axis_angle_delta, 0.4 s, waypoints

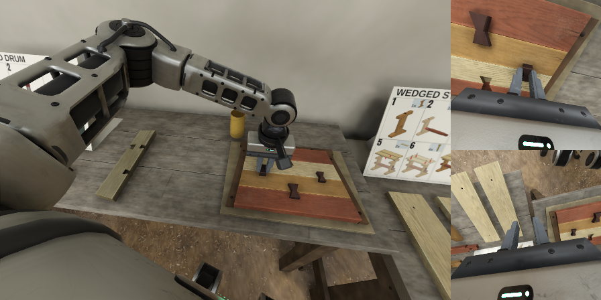R 359 -340 976, 1 1 -100, -29 96 0, 29. L 429 50 836, 1 0 -100, -28 96 -1, 15. Base. Head 24 48. Camera 112 32 1243, 61 27 -74, 41 -91 0

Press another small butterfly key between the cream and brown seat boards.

right position: 0.0 0.0 0.0
left position: 0.0 0.0 -0.8; rotation: -0.38 0.84 -0.39 0.1; gripper: 0.0
base: 0.0 0.0 0.0
